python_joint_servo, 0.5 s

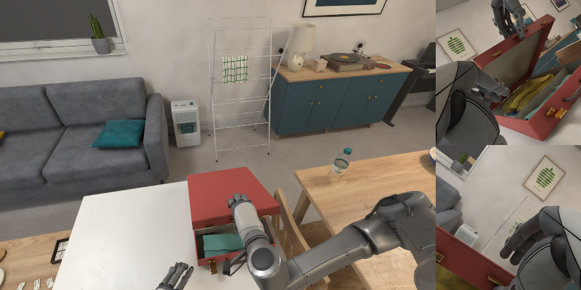R joints 37 50 -97 124 -40 -91 111, 493 -158 241, 57 -2 -82, 82 -3 58, 37, tips 14 24 134, 25 77 136, 6 77 135, -11 78 132. L joints -28 16 -41 110 -17 -3 12, 358 40 112, 50 -35 -79, -64 46 -61, 104, tips 9 10 133, 25 -113 135, 6 -113 136, -11 -113 131. Torso joints 922. Base. Head -13 40. Camera 135 -20 851, 75 -17 -64, -23 -97 0
right.servo_j([0.640, 0.867, -1.701, 2.159, -0.697, -1.594, 1.941])
right.gripper.move(0.037)
right.move_thumb(0.014, 0.024, 0.134)
right.move_index(0.025, 0.077, 0.136)
right.move_middle(0.006, 0.077, 0.135)
right.move_ring(-0.011, 0.078, 0.132)
left.servo_j([-0.494, 0.281, -0.717, 1.921, -0.296, -0.061, 0.209])
left.gripper.move(0.104)
left.move_thumb(0.009, 0.010, 0.133)
left.move_index(0.025, -0.113, 0.135)
left.move_middle(0.006, -0.113, 0.136)
left.move_ring(-0.011, -0.113, 0.131)
torso.move(0.922)
base.move(0.000, 0.000, 0.000)
head.move(-0.227, 0.698)

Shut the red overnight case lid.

right.servo_j([0.571, 0.814, -1.756, 2.018, -0.833, -1.599, 2.029])
right.gripper.move(0.036)
right.move_thumb(0.014, 0.025, 0.135)
left.servo_j([-0.493, 0.280, -0.716, 1.919, -0.296, -0.060, 0.209])
left.move_middle(0.006, -0.112, 0.136)
